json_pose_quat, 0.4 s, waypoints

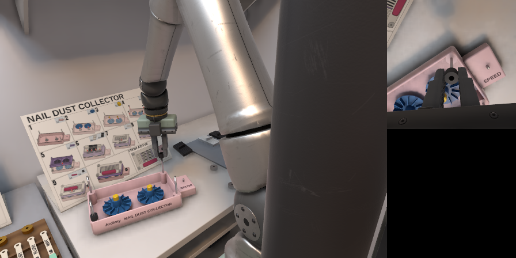R 504 -104 118, 0 0 -100, -71 -70 0, 17. Base. Camera -109 265 492, 71 -59 -39, -65 -76 -5
{"arm": {"position": [0.504, -0.104, 0.118], "rotation": [0.002, 0.923, -0.384, -0.001], "gripper": 0.017}, "base": [0.000, 0.000, 0.000]}

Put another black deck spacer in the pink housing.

{"arm": {"position": [0.504, -0.104, 0.111], "gripper": 0.000}}
